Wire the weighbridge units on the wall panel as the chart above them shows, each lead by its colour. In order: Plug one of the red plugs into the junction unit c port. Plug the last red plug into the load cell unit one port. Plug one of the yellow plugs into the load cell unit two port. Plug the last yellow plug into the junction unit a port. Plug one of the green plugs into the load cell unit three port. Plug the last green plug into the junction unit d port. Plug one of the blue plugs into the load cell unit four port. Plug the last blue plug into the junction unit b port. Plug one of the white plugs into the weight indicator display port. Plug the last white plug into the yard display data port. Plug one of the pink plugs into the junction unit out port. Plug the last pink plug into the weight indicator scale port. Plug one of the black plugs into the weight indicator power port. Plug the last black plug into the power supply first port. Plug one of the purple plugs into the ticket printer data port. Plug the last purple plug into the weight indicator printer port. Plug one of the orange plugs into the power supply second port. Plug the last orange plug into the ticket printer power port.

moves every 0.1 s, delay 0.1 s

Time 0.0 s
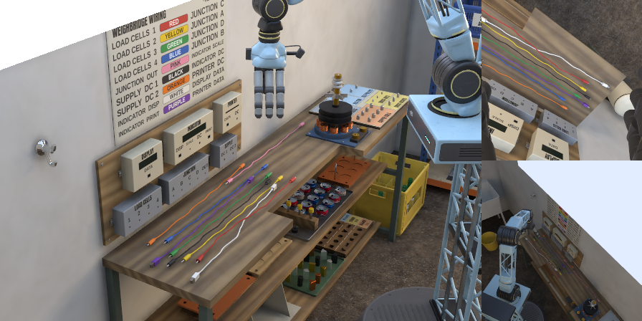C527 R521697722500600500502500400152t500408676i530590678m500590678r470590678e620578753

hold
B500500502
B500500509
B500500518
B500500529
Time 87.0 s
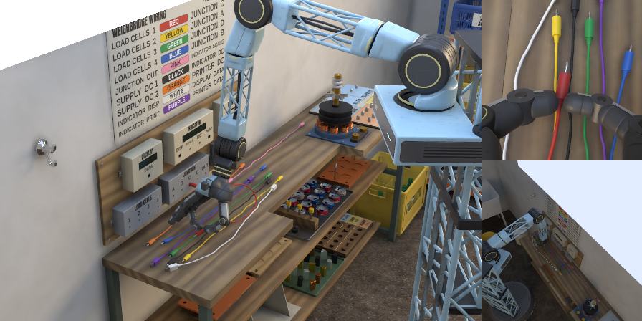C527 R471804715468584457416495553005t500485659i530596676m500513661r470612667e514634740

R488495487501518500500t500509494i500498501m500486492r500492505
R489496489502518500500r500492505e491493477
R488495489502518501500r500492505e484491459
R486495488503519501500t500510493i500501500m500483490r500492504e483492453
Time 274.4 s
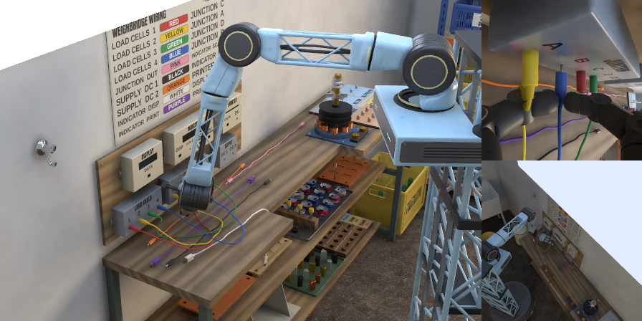C527 R460794755489547588535419548004t500484660i530594676m500512662r470595676e502653711

hold
R499499502500500501500
R499499502502496504500
R500499502505490508500
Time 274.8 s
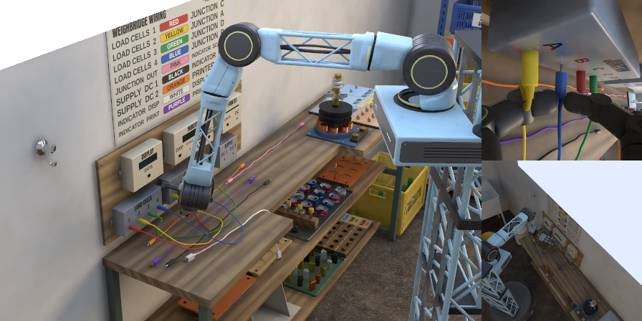C527 R460794755489547588535419548004t500484660i530594676m500512662r470595676e502653711

R501499502507485510500
R501499502508484510500
R502500502508484510500
R502500501507484511500
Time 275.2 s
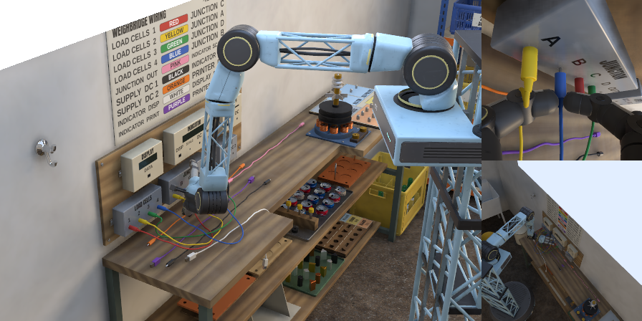C527 R460794755468537587535419547004t500484660i530594676m500512662r470595676e501655706

R502500502507484510500
R502500502507484510500
R502501502508484510500t500522484m500467474r500499500
R502501502507484510500t500524482m500464470
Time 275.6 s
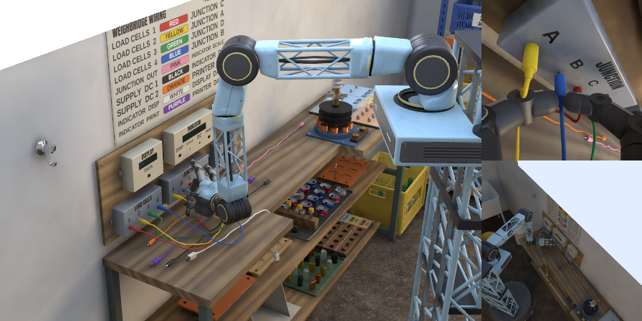C527 R460794756445523580536420548004t500485660i530594676m500512662r470595676e500663700

R501501501505488507500
Rt500522484i500499501m500467474
Rt500524482m500464470
Rt500522484m500467474
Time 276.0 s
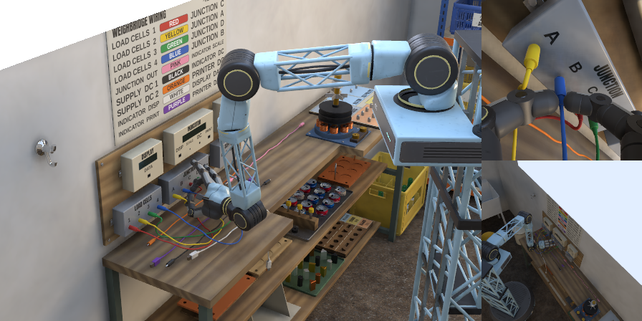C527 R460794756431512571536420548004t500485660i530594676m500512662r470594676e501671698

Rt500524482m500464470
hold
Rt500522484m500467474
Rt500520486i500499500m500469477r500499501
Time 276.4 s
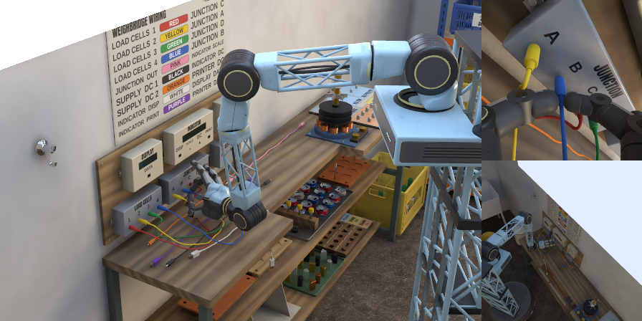C527 R460794756431512572536420548004t500485660i530594677m500512662r470594676e501671698

Rt500517489i500496501m500474482r500495502
Rt500514491m500479486
Ri500499500m500480487r500499500
R499500501i500502499r500502499
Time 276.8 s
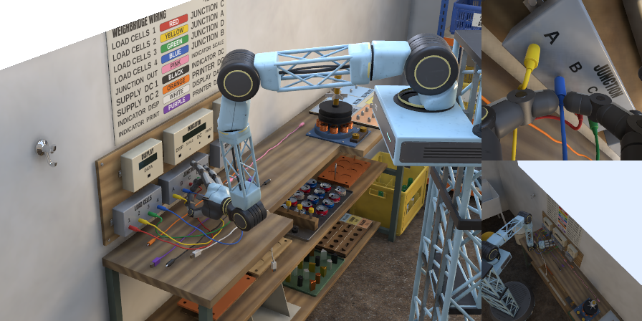C527 R460794756431512572536420548004t500484660i530590678m500512662r470590678e501671698

R498501502501500501500
R496501503i500503499m500478486r500503499
R494500504t500517489i500503499m500475483
R493499504t500519488m500472480r500502499
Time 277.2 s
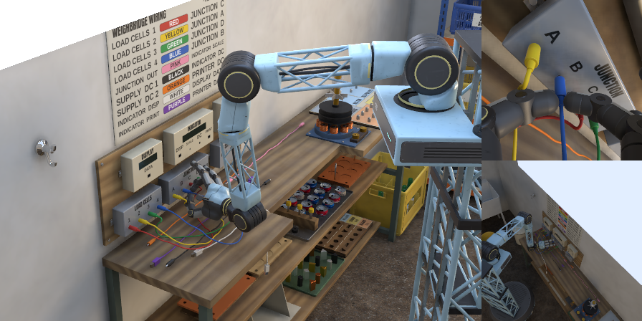C527 R460794756431511572536420547004t500485660i530592677m500512662r470592677e501672698

R492499505t500520486m500469477
R492499506t500522484m500466474
R492499506t500524483m500464471
hold
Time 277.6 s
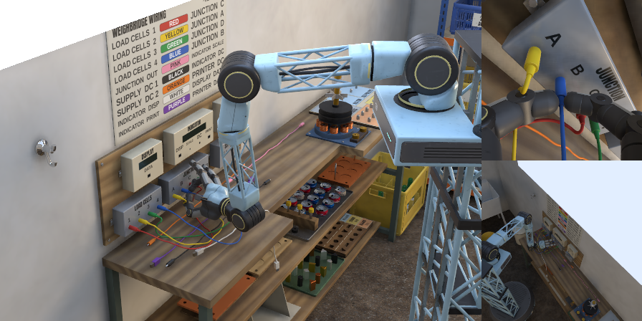C527 R459794756431511572536420547004t500485659i530594676m500512662r470594676e501672698

hold
hold
Ri500501500m500464472r500501500
R496500504t500517488i500510495m500473480r500510496
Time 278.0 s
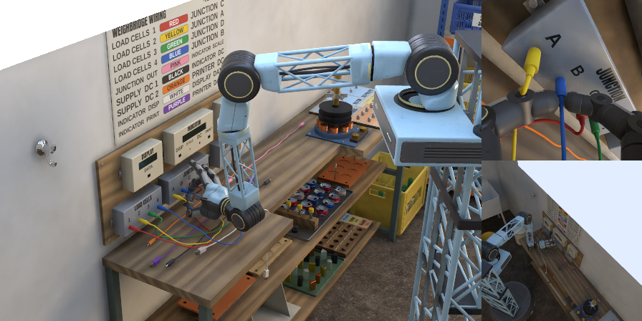C527 R459794756431511572536420547004t500485659i530594676m500512662r470594676e501672698

R498499503t500505495i500520489m500491492r500520489
Rt500497498i500522486m500503497r500526483
Rt500496498m500505498r500521485
R499500502i500513490m500505499r500513490
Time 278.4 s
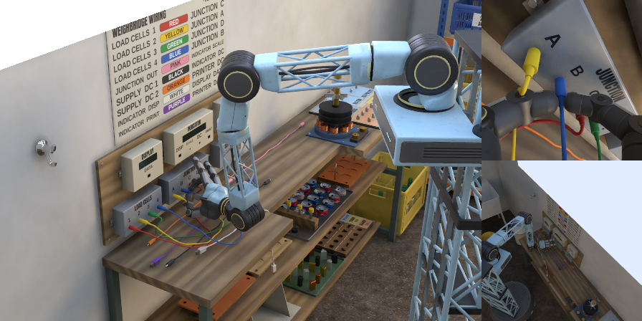C527 R458794757431511571536420547005t500484658i530611667m500512660r470612667e501672698

Rt500497500
Rm500501501
Rt500498501i500503498
hold
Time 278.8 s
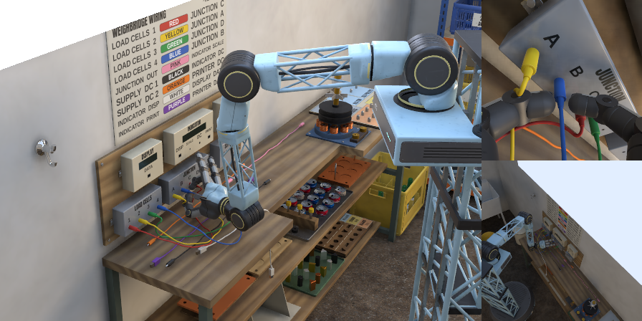C527 R458794757431511572536420547013t500481657i530623658m500517660r470625657e501672698

hold
Rt500499501
Rt500499501
hold
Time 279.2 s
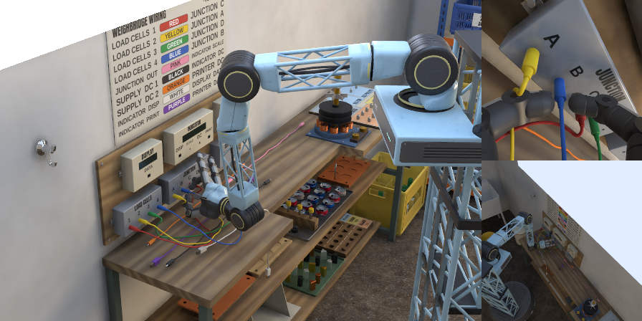C527 R458794757431511572536420547013t500481657i530625657m500517660r470625657e501672698

hold
Rt500500501
hold
hold
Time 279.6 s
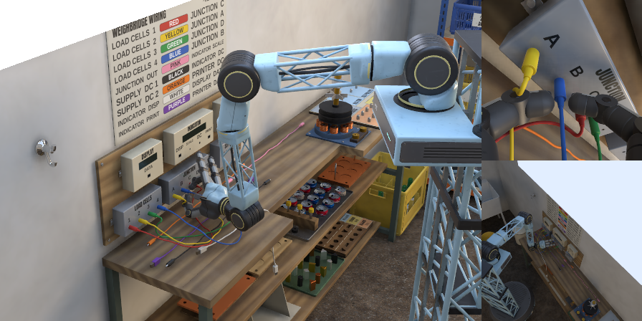C527 R458794757431511572536420547013t500480658i530625657m500517660r470625657e501672698

hold
hold
Rt500501500
hold
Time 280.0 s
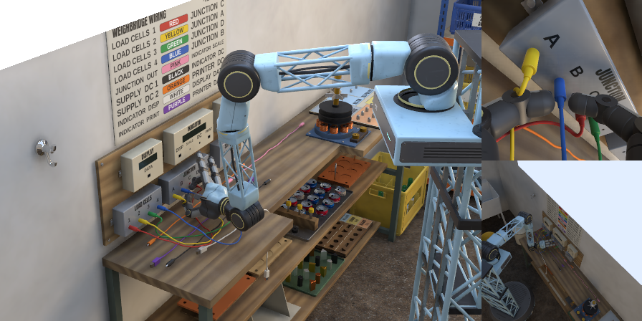C527 R458794757431511572536420547013t500481658i530625657m500517660r470625657e501672698

hold
hold
Rt500499500
hold
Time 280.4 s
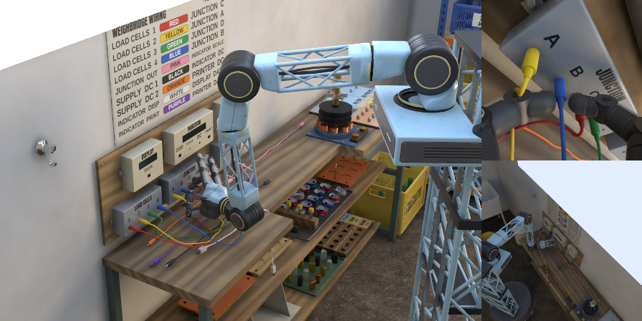C527 R458794757431511572536420547012t500482658i530625657m500517660r470625657e501672698

hold
hold
hold
hold
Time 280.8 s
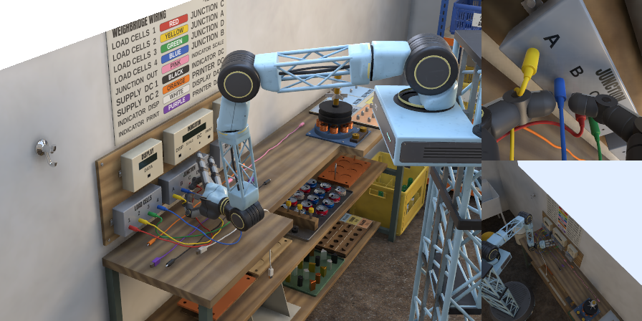C527 R458794757431511572536420547012t500482658i530625657m500517660r470625657e501672698

hold
hold
hold
Rt500499500
